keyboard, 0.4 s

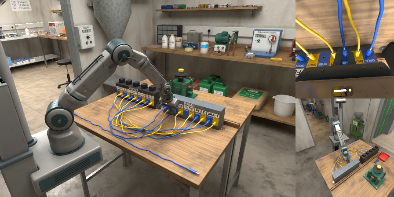R 136 609 1145, 28 89 37, -78 -1 62, 12. Base. Camera 664, -1 41 91, 100 4 0

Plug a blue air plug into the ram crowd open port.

> d14 f1 w17 x12
